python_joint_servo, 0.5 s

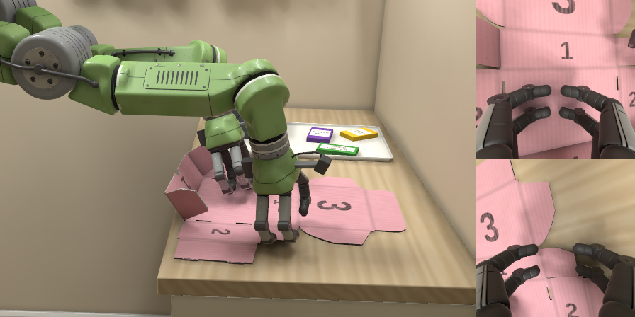R joints 1 19 49 23 39 -93 130, 670 -164 20, 24 19 -95, -23 -94 -25, 48, tips 18 -31 131, 18 32 130, -18 38 132, -18 -32 131. L joints -19 -8 61 44 32 -90 131, 579 2 11, 33 -21 -92, -10 -98 18, 12, tips 18 14 131, 18 -14 130, -18 -14 130, -18 14 130. Torso joints 711. Base. Camera 643 -1129 481, -6 94 -34, 100 7 3
right.servo_j([0.025, 0.339, 0.848, 0.404, 0.685, -1.620, 2.273])
right.gripper.move(0.048)
right.move_thumb(0.018, -0.031, 0.131)
right.move_index(0.018, 0.032, 0.130)
right.move_middle(-0.018, 0.038, 0.132)
right.move_ring(-0.018, -0.032, 0.131)
left.servo_j([-0.328, -0.135, 1.068, 0.764, 0.556, -1.564, 2.287])
left.gripper.move(0.012)
left.move_thumb(0.018, 0.014, 0.131)
left.move_index(0.018, -0.014, 0.130)
left.move_middle(-0.018, -0.014, 0.130)
left.move_ring(-0.018, 0.014, 0.130)
torso.move(0.711)
base.move(0.000, 0.000, 0.000)

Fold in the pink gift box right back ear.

right.servo_j([-0.004, 0.332, 0.916, 0.395, 0.706, -1.681, 2.344])
right.move_thumb(0.018, -0.032, 0.131)
right.move_index(0.018, 0.033, 0.131)
right.move_middle(-0.018, 0.021, 0.128)
left.servo_j([-0.322, -0.132, 1.037, 0.761, 0.551, -1.519, 2.259])
left.gripper.move(0.011)
left.move_index(0.018, -0.014, 0.131)
left.move_middle(-0.018, -0.031, 0.140)
left.move_ring(-0.018, 0.014, 0.131)
torso.move(0.710)
